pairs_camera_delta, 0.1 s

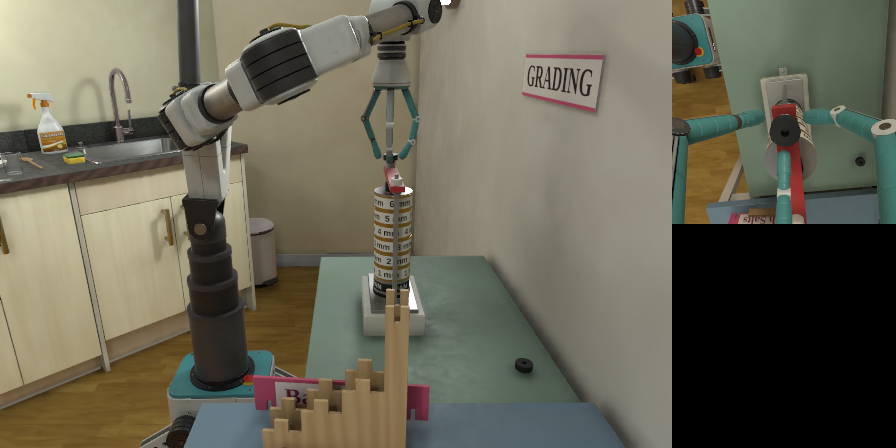R 120 -153 1099, 2 94 33, 79 19 -58, 46, tips 0 -30 199, 26 15 199, -26 15 199. Base. Camera 569, -2 -95 -33

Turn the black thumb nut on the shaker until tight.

position x=+0 y=+0 z=+0 rotation rx=-0.7 ry=-34.0 rz=-11.7 grip=-1 index index_x=+0 index_y=+0 index_z=+0 middle middle_x=+0 middle_y=+0 middle_z=+0 | base forward=+0 left=+0 turn_left=+0.0
